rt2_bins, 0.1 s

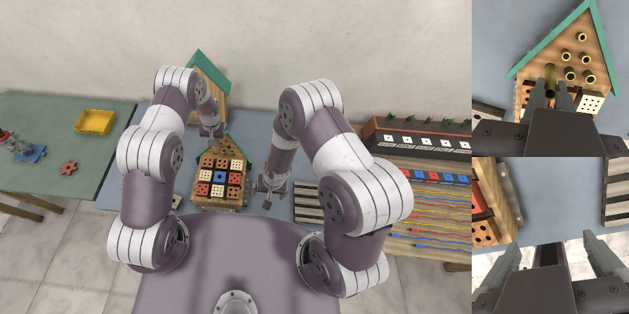R 298 -82 977, 0 0 -100, 0 -100 0, 94. L 506 155 977, 0 -1 -100, 0 -100 1, 18. Base. Camera 9 7 1761, 49 5 -87, 11 -99 0

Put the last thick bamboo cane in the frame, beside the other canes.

0 128 128 128 128 128 128 1 128 128 126 128 128 128 255 128 128 128
